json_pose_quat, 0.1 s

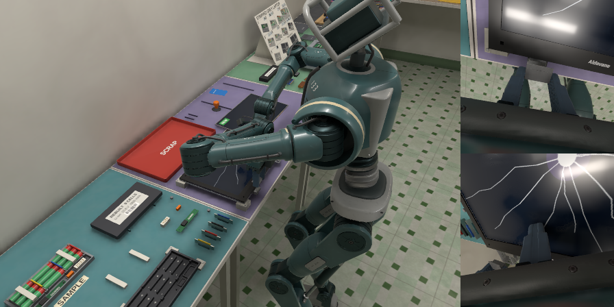R 338 -37 45, 5 50 -86, -7 -86 -51, 0. L 260 78 75, 0 0 -100, -8 -100 0, 35. Base. Camera -59 1031 937, 33 -73 -60, -92 -40 -1
{"right": {"position": [0.338, -0.037, 0.045], "rotation": [0.262, -0.964, 0.038, -0.015], "gripper": 0.000}, "left": {"position": [0.260, 0.078, 0.075], "rotation": [0.000, -0.999, 0.041, -0.002], "gripper": 0.035}, "base": [0.000, 0.000, 0.000]}

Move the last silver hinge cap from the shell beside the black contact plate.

{"right": {"position": [0.338, -0.038, 0.030], "rotation": [0.253, -0.967, 0.039, -0.012]}, "left": {"position": [0.261, 0.080, 0.075], "rotation": [0.000, -0.999, 0.041, 0.000], "gripper": 0.000}}
